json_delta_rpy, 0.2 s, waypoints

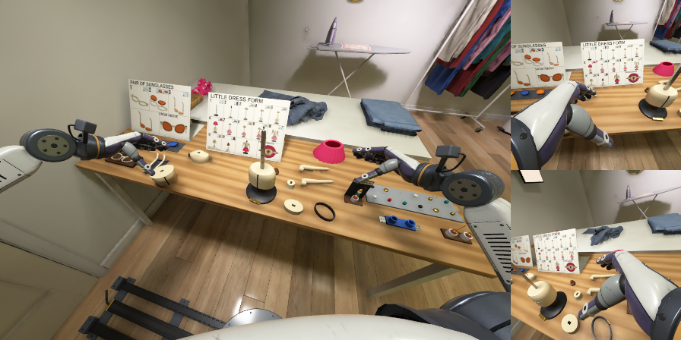R 457 -376 248, 40 70 -60, 90 -42 12, 96, tips 15 -12 123, 21 106 124, 4 106 125, -13 107 122, -28 104 102. L 574 238 251, -3 -59 -81, -98 18 -10, 96, tips 15 9 124, 21 -102 125, 4 -102 126, -13 -103 122, -27 -98 105. Base. Head -8 46. Camera 130 -11 613, 69 -10 -72, -14 -99 0

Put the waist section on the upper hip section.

{"right": {"position": {"x": -6.2, "y": 3.4, "z": -12.2}, "rotation": {"roll": 3.8, "pitch": 4.4, "yaw": 0.1}, "thumb": {"thumb_x": -0.1, "thumb_y": 0.1, "thumb_z": 0.0}, "index": {"index_x": 0.0, "index_y": -0.1, "index_z": 0.0}, "ring": {"ring_x": 0.0, "ring_y": -0.1, "ring_z": 0.0}, "little": {"little_x": 0.0, "little_y": -0.1, "little_z": 0.0}}, "left": {"position": {"x": 0.1, "y": -0.1, "z": 0.4}, "grip": 0.99, "thumb": {"thumb_x": -0.3, "thumb_y": -0.4, "thumb_z": 0.5}, "index": {"index_x": -0.1, "index_y": 0.5, "index_z": 0.4}, "middle": {"middle_x": 0.1, "middle_y": -0.6, "middle_z": 0.0}, "ring": {"ring_x": 0.0, "ring_y": 0.1, "ring_z": -0.3}, "little": {"little_x": -0.9, "little_y": -3.3, "little_z": -1.5}}, "base": {"forward": -0.1, "left": -0.1, "turn_left": 0.0}}
